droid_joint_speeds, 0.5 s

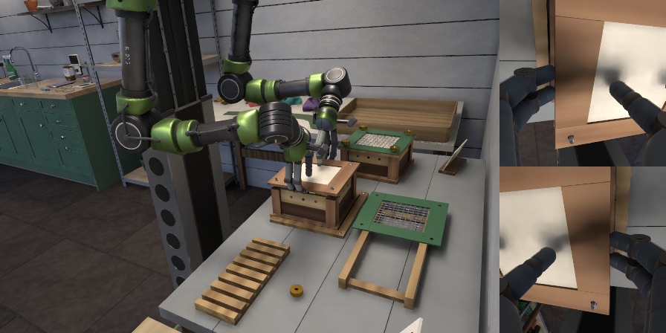R joints -17 -19 118 52 -82 106, 325 -23 126, 1 25 -97, 1 -97 -25, 52, tips 0 -36 146, 12 33 146, -12 33 146. L joints 8 -21 119 56 -99 92, 324 128 126, 1 -26 -97, 2 -96 26, 52, tips 0 36 146, 12 -33 146, -12 -33 147. Torso joints 788. Base. Camera 702 -812 565, -52 75 -40, 84 53 -10

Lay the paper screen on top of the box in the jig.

[0.00, 0.00, -0.06, 0.01, 0.04, -0.05, 0.71, 0.000, 0.000, 0.000, 0.000, 0.006, 0.001, 0.000, 0.004, 0.002, 0.01, 0.00, -0.06, -0.01, 0.03, -0.06, 0.71, 0.000, 0.000, 0.000, 0.000, -0.004, 0.003, 0.000, -0.003, 0.000, 0.000, 0.000, 0.000, 0.000]
